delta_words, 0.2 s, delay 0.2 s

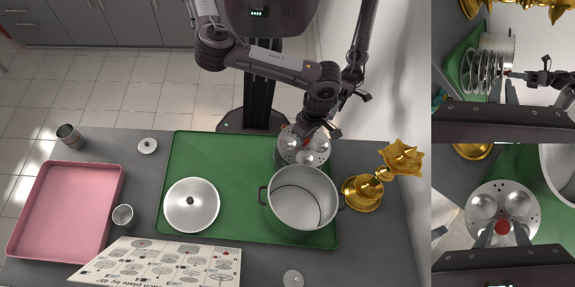R 238 831 458, 2 100 -3, -78 0 -63, 42. L 356 865 573, -53 0 -85, 0 -100 0, 8. Base. Camera 996, -6 88 48, 100 7 0

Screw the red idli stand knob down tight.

R left 1 down 1 away 1 tipaway 1 ccw 33 tipleft 2 L down 1 tipaway 0 open 1 B500500500
